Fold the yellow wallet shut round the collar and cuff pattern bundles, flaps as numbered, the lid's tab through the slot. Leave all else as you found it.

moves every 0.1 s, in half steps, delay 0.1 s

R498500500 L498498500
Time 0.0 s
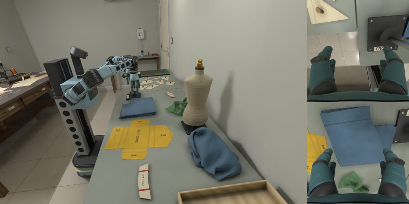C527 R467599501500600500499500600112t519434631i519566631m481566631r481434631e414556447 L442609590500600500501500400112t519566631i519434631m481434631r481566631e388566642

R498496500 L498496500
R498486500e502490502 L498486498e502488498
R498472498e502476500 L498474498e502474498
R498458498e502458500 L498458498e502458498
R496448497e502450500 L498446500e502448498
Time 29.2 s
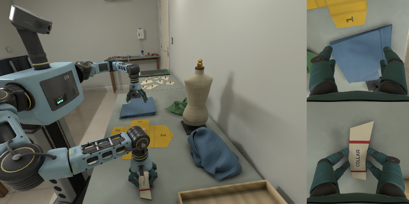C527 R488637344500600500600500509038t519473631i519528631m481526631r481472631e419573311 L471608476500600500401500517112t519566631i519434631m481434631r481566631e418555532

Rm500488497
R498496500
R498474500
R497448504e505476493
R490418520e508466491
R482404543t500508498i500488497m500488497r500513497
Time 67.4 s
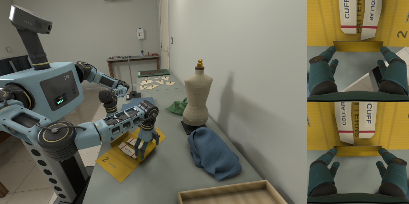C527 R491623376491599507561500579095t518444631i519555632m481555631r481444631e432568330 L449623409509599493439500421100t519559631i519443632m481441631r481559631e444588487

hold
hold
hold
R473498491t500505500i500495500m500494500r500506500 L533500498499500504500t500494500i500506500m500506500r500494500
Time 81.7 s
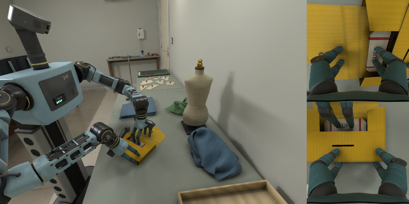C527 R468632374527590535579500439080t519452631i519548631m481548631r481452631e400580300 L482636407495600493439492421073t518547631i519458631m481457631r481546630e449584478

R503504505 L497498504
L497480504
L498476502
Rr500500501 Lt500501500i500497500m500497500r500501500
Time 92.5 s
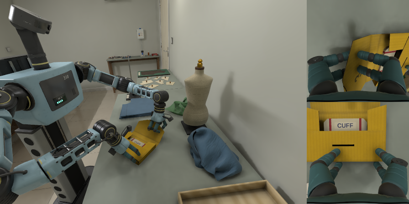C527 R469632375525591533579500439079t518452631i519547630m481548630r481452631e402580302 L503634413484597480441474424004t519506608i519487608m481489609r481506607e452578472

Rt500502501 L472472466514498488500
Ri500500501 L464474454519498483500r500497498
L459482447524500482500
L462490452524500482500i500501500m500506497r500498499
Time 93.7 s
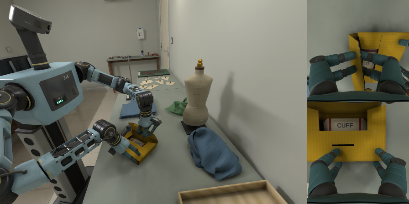C527 R469632375525591532579500439079t519452631i519547632m481548631r481452631e402580301 L491624397500600501438501421000t519504608i519489606m481490607r481505608e453575463

L501494504
L519498528e504494521
L535502549e506490532
Rr500499501 L539506552t500496496i500500501
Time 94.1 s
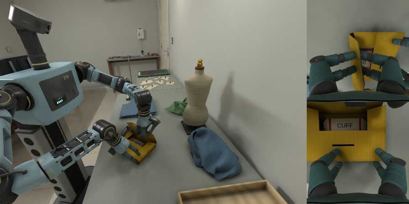C527 R469632375526591532579500439079t519452631i519547632m481548631r481453631e402580301 L491623397500600500439500421000t519504608i519489606m481491607r481505608e453575463

Ri500503499 L527504538
hold
Lt500497497
Rt499500500
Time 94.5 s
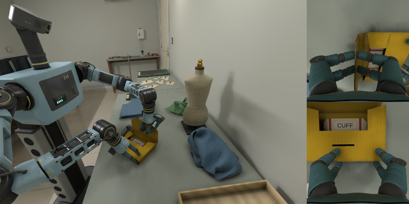C527 R469632375525591532579500439079t519452631i519548631m481548631r481452631e402580301 L496624403500600500439500421000t519504607i519489607m481491608r481504607e454574467

Li500501499
L498482502500502500500t500498499m500503499r500499499
R502506500500500500500r500500499 L498446502500506500500t500499500i500501500m500501500r500499500
R502506500500500498500 L497412507498518500500t500502500i500498500m500498500r500502500
L497390516496538501500t500504499i500496500m500496499r500504499
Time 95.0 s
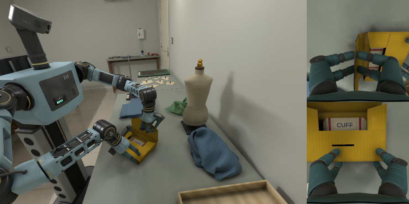C527 R469631375525591533579500439080t518452631i519548631m481548631r481452631e402580301 L496621403500600500438500422000t519504608i519489607m481491608r481505607e454573467

L503400539491564504500t500512500i500490500m500490499r500511499
R500506500 L517430570482592509500t500521504i500480509m500482504r500521503
L532466602474614509500t500529515i500470523m500471520r500531518
L542494624466626508500t500531522i500469522m500469522r500533523
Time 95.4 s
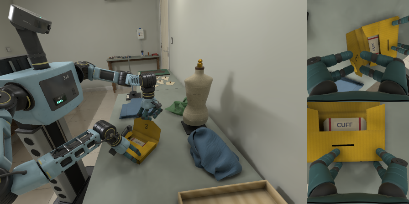C527 R469632375526591534579500439081t518452631i519549631m481548631r481452631e402580301 L496604408498600495416496445019t519515608i519480609m481482609r481515608e456567473

L541520626461628503500t500521518i500480515m500478517
Rt500501501i500501501 L532546610458624498500i500492505
L519572583456612494500t500505503r500505503e479524549
L502594551461592493500e480532531
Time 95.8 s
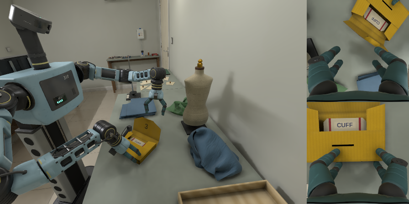C527 R469632375526591533579500439081t518452631i519549631m481548631r481452631e402580301 L503606428485597480402489518077t519545630i519452631m481453630r481546630e454568487

L488602518468564496500
L474602485478536500500
Rt500501500 L456586451483514505500
Ri500500499 L439562423482504511500
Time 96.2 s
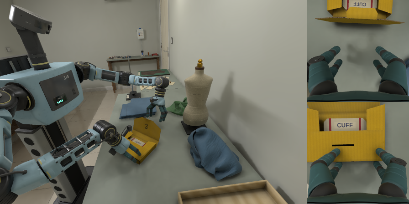C527 R469632375526591533579500439081t518452631i519549631m481548631r481452631e402581301 L502622433476592468419499559080t519548631i519452631m481452631r481548631e450574491

L431536412479500516500
L436520417472500521500
Rt500501500 L448512433467500524500
Ri500500501 L463510450467500524500
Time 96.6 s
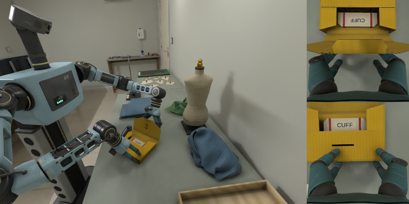C527 R469632375525591534579500439081t519452631i519549631m481548631r481452631e402581301 L492631420468585458420500561080t519548631i519452631m481452631r481548631e447582488

R498506500498500500500 L470510464472500519500
L477504471484500511500
Ri500499501 L480500476
L484494479502500500500
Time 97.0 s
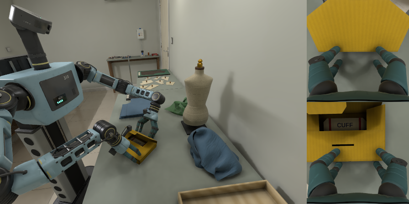C527 R469632375526591533579500439081t519452631i519549631m481548631r481452631e402581301 L486632412459573445420501560080t519548631i519452631m481452631r481548631e445586485

Ri500499500 L484494479
L485494481502500498500
L487496483500500500500
Ri500498500 L485496483498500502500
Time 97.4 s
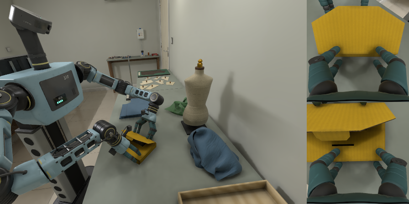C527 R469632375526591533579500439081t519452631i519549631m481548631r481452631e402581301 L483631409459573445420500560080t518548631i519452631m481452631r481548631e445587485

L487496483
L488498486502500498500
L493498493
Rr500500501 L496500497498502502500
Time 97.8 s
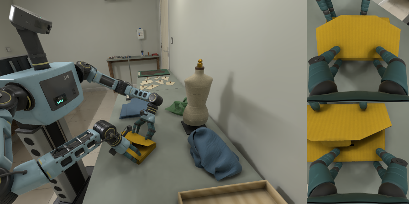C527 R469632375526591533579500439081t519452631i519549631m481548631r481452631e402581301 L482631407459573445420500560080t518548631i519452631m481452631r481548631e445588485

R500506500 L500500502493502505500t500499500
Ri500498501
L500500502496500501500
Rt500502501
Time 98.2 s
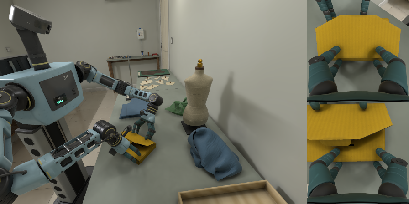C527 R469632375525591533580500439081t519452631i519548631m481548631r481452631e402580301 L482631407458571444420500560080t518548631i519452631m481452631r481548631e445588484

hold
Rr500501500
L498500500505500497500t500512500i500489500m500489500r500511500
L498502498516500489500t500519499i500485500m500481499r500515500e509486504
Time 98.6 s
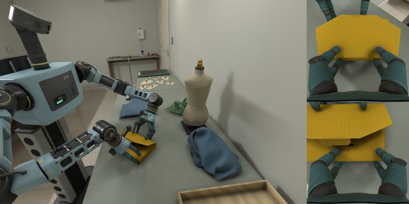C527 R469632375526591533580500439080t519452631i519548631m481548631r481452631e402580301 L482631407458571444420500560080t519548631i519452631m481452631r481548631e444588485

R500506500497500504500 L496502497526500481500t500520498m500480498
R500504502493500507500t499502500 L496502497531500477500t500510499i500491500m500491499
R501502504484502511500i500498500 L498500500531500477500t500499500i500495500m500499500
R503500505476500518500 L500500500528500481500m500503501
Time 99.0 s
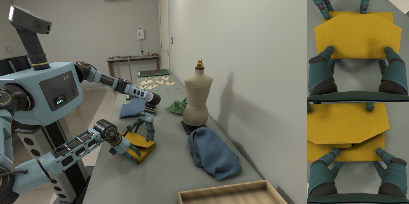C527 R469631375524592531580500439080t519452631i519548631m481548631r481452631e403581302 L481631407466582454420500560112t519568630i519437631m481434630r481562631e446586486

R505496507469500523500 L500500500521500484500t500497501i500500501m500504501r500498501
R506496509464500528500 L502502502514500490500t500493503i500511503m500512504r500489503
R508494512462500527500 Lt500488504i500519504m500519504r500482504
R510494514465500526500 L501506504i500518503
